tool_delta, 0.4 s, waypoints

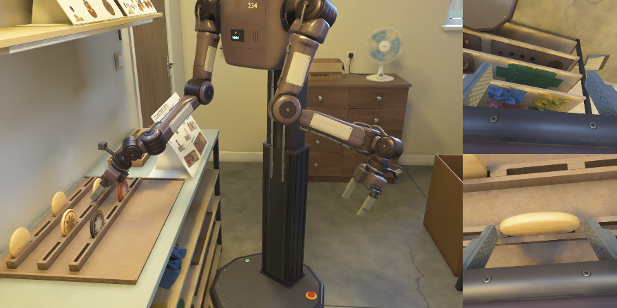R -481 638 1284, -64 76 6, 10 0 100, 102. L 378 626 1127, -45 89 -5, 12 0 -99, 110. Base. Camera 696, -1 37 93, 100 2 0

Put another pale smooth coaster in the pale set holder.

R499501502500500500455 L501500500500500500500 B501501500
